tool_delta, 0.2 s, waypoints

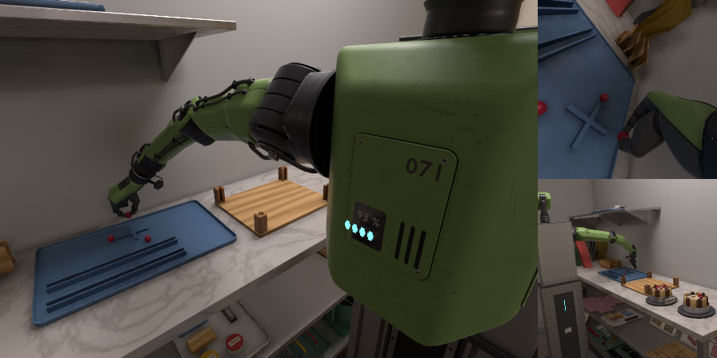R -479 446 792, -17 93 33, -88 1 -48, 4, tips 15 34 124, 15 61 125, 7 44 67, -10 42 60. Base. Camera 1323, -1 39 92, 100 3 0

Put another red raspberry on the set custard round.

R476499438500500500497t500506498i501494498m500500500r500499501 B500500500
